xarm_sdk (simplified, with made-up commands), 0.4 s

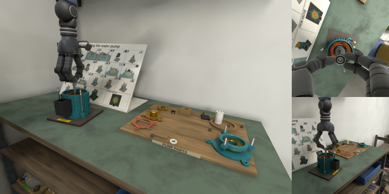R 675 -64 165, 0 0 -100, -99 -16 0, 21, tips 0 -24 158, 15 19 160, -15 20 160. Base. Camera 141 -498 303, 93 20 -30, 22 -97 4
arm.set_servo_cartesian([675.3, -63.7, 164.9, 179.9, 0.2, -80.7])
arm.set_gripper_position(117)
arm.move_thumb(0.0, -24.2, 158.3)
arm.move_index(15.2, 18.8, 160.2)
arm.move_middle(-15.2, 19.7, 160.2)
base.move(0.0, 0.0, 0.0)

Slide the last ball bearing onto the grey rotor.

arm.set_servo_cartesian([675.5, -64.1, 127.4, 179.8, 0.1, -80.7])
arm.set_gripper_position(34)
arm.move_thumb(0.0, -17.8, 155.1)
arm.move_index(15.2, 12.4, 157.2)
arm.move_middle(-15.2, 13.0, 157.2)
